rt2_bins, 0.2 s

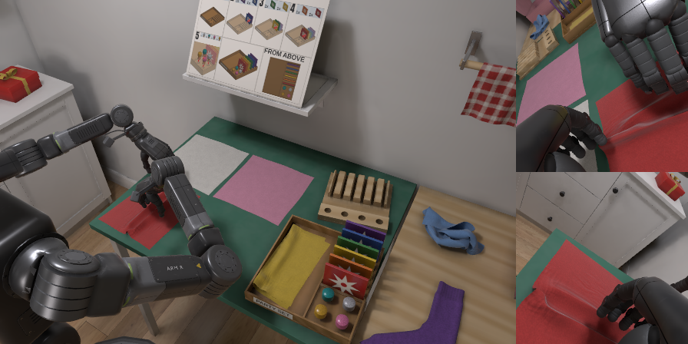R 421 17 57, 0 -2 -100, 12 99 -2, 59, tips 15 11 124, 21 83 125, 4 87 125, -13 84 121, -28 85 109. L 552 110 58, 0 2 -100, -14 99 2, 61, tips 15 -10 124, 21 -83 125, 4 -88 125, -13 -84 122, -27 -86 109. Base. Camera -120 -715 956, 63 40 -67, 52 -86 -3

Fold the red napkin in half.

0 106 137 126 130 128 137 118 128 131 128 128 125 128 128 127 128 128 127 128 128 128 128 130 120 127 126 128 120 113 128 125 128 128 130 128 128 129 128 128 128 128 128 128 128 128 128 128
